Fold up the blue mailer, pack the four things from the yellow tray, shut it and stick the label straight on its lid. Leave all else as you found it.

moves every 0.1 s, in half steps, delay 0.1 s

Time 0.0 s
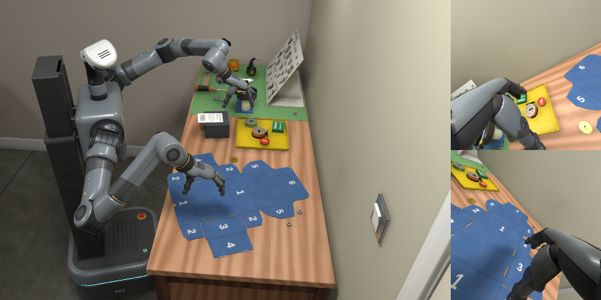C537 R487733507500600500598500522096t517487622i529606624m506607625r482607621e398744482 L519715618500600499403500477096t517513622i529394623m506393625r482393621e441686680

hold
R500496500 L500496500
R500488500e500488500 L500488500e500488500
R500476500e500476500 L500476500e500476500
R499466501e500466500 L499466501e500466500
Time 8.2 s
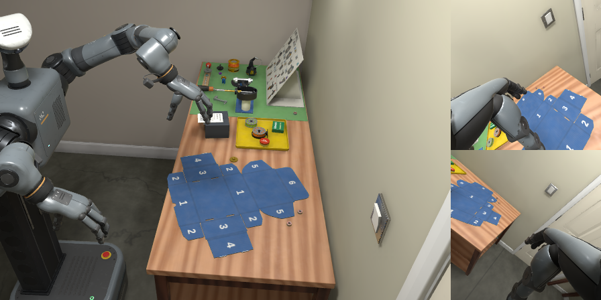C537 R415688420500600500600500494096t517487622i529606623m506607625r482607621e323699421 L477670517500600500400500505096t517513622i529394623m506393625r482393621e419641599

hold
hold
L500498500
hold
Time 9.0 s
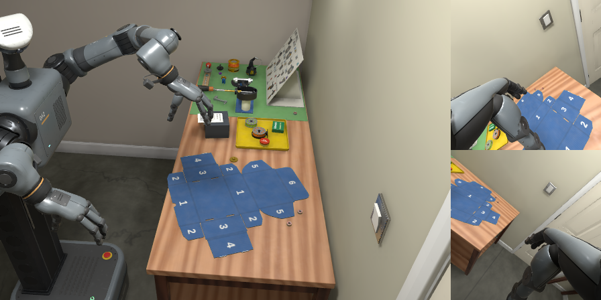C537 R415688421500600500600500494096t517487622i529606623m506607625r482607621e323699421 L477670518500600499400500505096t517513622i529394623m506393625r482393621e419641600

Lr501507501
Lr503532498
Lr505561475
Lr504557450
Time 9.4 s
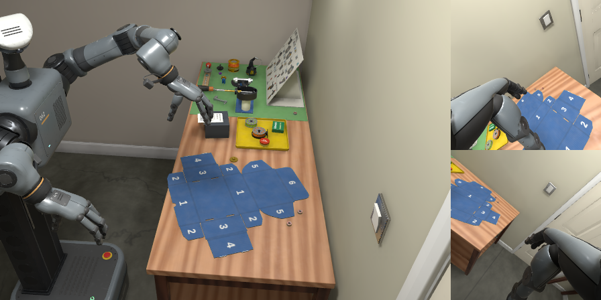C537 R415688421500600500600500494096t517487622i529606623m506607625r482607621e323699421 L477670518500600499400500505096t517513622i529394623m506393625r485428618e419641600

Lr502533453
hold
Lr500501492
Lr500500495
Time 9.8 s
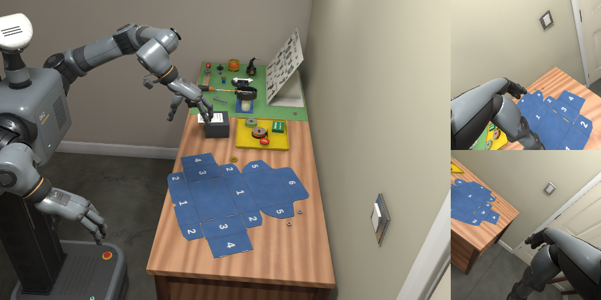C537 R415688421500600500600500494096t517487622i529606623m506607625r482607621e323699421 L477670518500600499400500505096t517513622i529394623m506393625r487461571e419641600

Lr500499496
Rr501494501
Rr503467498
Rr505439475
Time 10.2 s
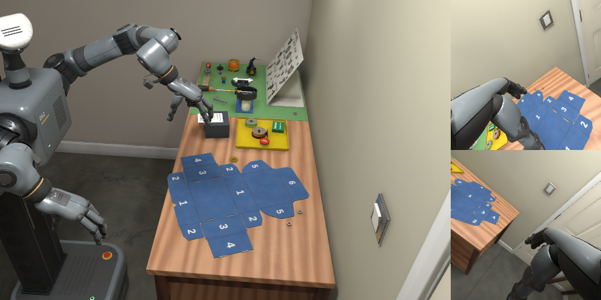C537 R415688421500600500600500494096t517487622i529606623m506607625r483596622e323699421 L477670518500600499400500505096t517513622i529394623m506393625r487460567e419641600

Rr504445454
Rr502469451
Rr500491472
Rr500498491
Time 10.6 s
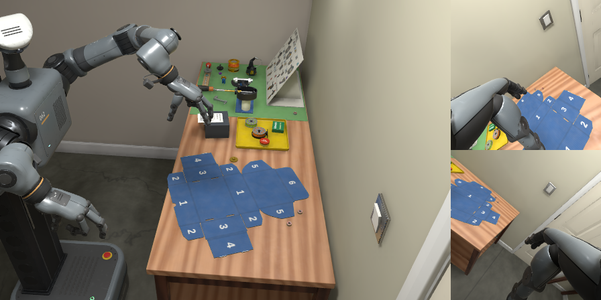C537 R415688421500600500600500494096t517487622i529606623m506607625r487540572e323699421 L477670518500600499400500505096t517513622i529394623m506393625r487460567e419641600

Rr500500495
hold
L496504496496500504500
L491510487488498508500
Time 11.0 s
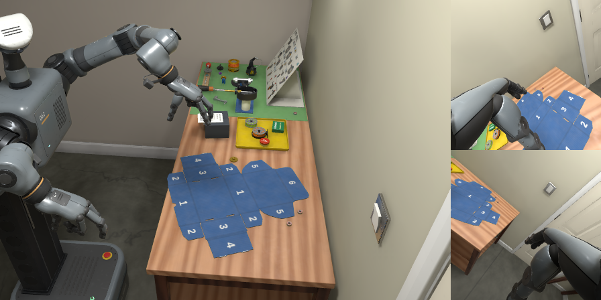C537 R415688421500600500600500494096t517487622i529606623m506607625r487540567e323699421 L477670518500600499400500505096t517513622i529394623m506393625r487460567e419641600

L487518477481496514500
L482522468473494521500
L474526459464492529500
L470524451457488538500e512540505
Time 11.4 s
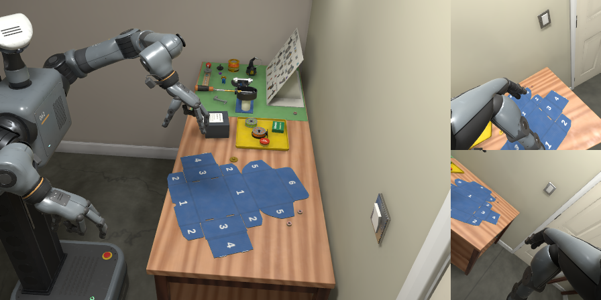C537 R415688421500600500600500494096t517487622i529606623m506607625r487540567e323699421 L472675510484596478401484502096t517513622i529394623m506393625r487460567e422647600

L466518447450484547500e512546508
L465510445444478555500e515556508
L469498447438472566500e515566508
L479484452434468577500e512576511
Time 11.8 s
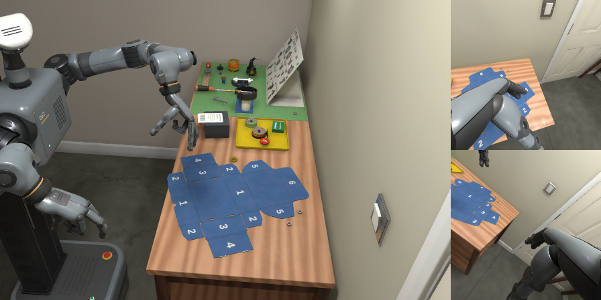C537 R415688421500600500600500494096t517487622i529606623m506607625r487540567e323699421 L464676498460572444412452501096t517513622i529394623m506393625r487460567e424655601

L492468461432464587500e509584508
L502452466432460589500e505584509
L509438462434458585500e499570508
L512428462435458584500e497558508
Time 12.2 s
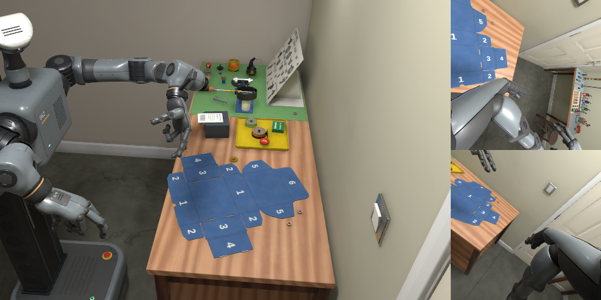C537 R415688421500600500600500494096t517487622i529606623m506607625r487540567e323699421 L463666488457504410456412517096t517513622i529394623m506393625r487460567e426672603

L521424476435458590500e494560508
L540428497434458601500e491564508
L557440519432462613500e488568505
L570460540430468620500e484570506
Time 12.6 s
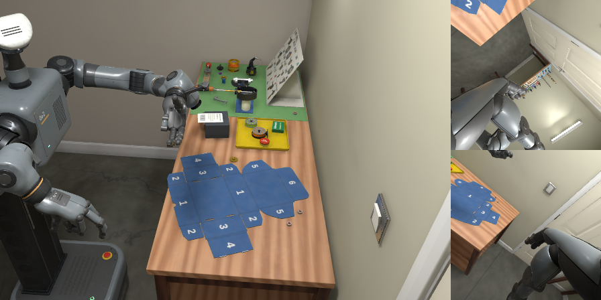C537 R415688421500600500600500494096t517487622i529606623m506607625r487540567e323699421 L472648485507445417510418556096t517513622i529394623m506393625r487460567e425685604

L580486555430472626500
L584514565431476630500
L582542572430480632500
L576570574427482632500
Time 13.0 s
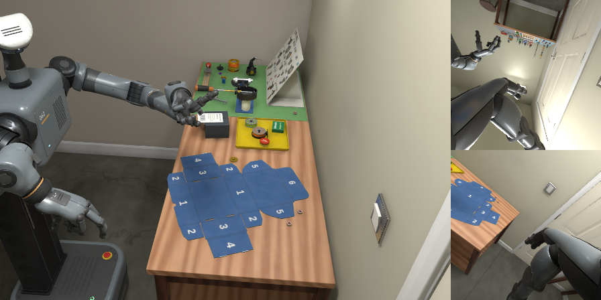C537 R415688421500600500600500494096t517487622i529606623m506607625r487540567e323699421 L492647499576453456544489589096t517513622i529394623m506393625r487460567e421699606

L565596573427482632500
L547616568427482629500e466562504
L526630560430480623500e464558502
L516658560433476623500e460558503
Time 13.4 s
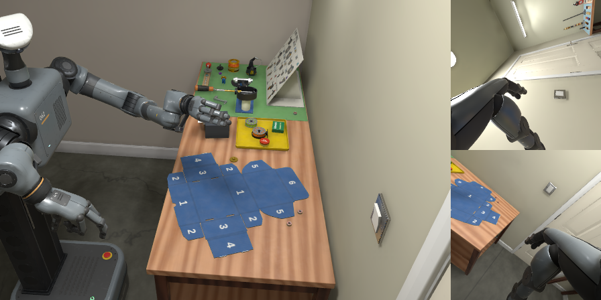C537 R415688421500600500600500494096t517487622i529606623m506607625r487540567e323699421 L506676516590535475493570571096t517513622i529394623m506393625r487460567e412715607

L512700564443470625500e456558504
L492728563454466626500e452556503
L464726556463466618500e452552503
L449692563475462602500e456542507
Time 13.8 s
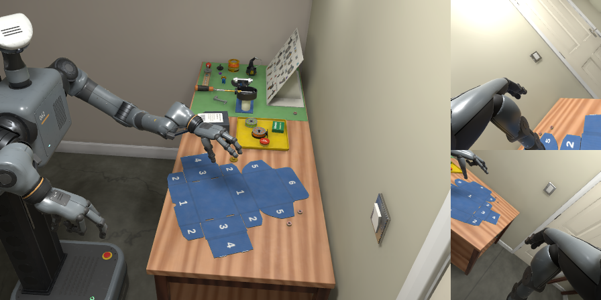C537 R415688421500600500600500494096t517487622i529606623m506607625r487540567e323699421 L503719528544584468425554537096t517513622i529394623m506393625r487460567e405725608

L465628603497458569500e465528518
L484574639514456543500e472518525
L489548648521458530500e476512527
L484540639521460527500e480510526
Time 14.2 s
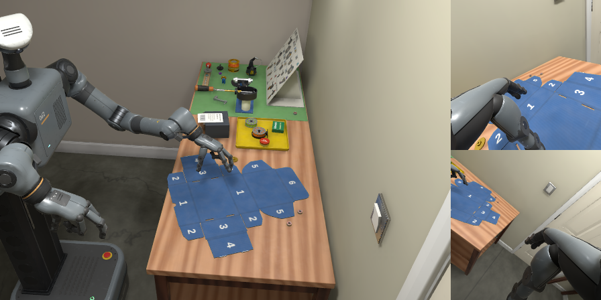C537 R415688421500600500600500494096t517487622i529606623m506607625r487540567e323699421 L495747556509597475401510503096t517513622i529394623m506393625r487460567e394733613

L480532622518464524500e482508522
L477524603517470519500e485506519
L478516584513476515500e488504516
L480512568511480512500e489504512
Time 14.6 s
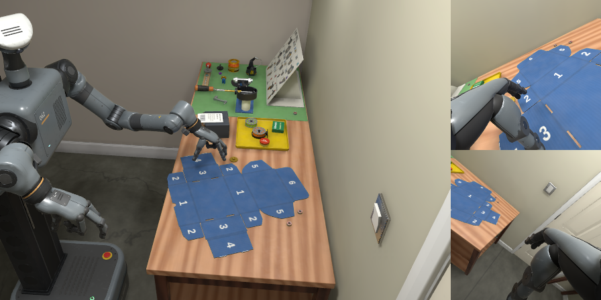C537 R415688421500600500600500494096t517487622i529606623m506607625r487540567e323699421 L490753578499599486402496481096t517513622i529394623m506393625r487460567e391735617

L486506550509486508500
L491504532507490505500
L496502514503496503500
hold
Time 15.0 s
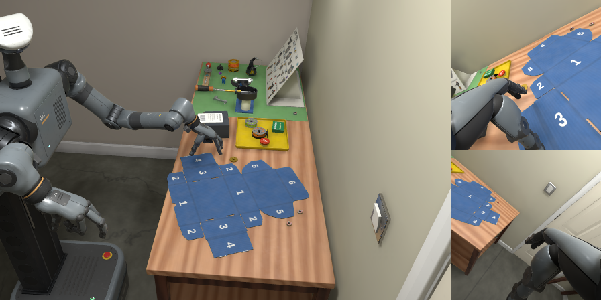C537 R415688421500600500600500494096t517487622i529606623m506607625r487540567e323699421 L486754587494599490405492471096t517513622i529394623m506393625r487460567e389736619

hold
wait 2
R501500499
R505504493503502497500
R514510485507502496500e510514502
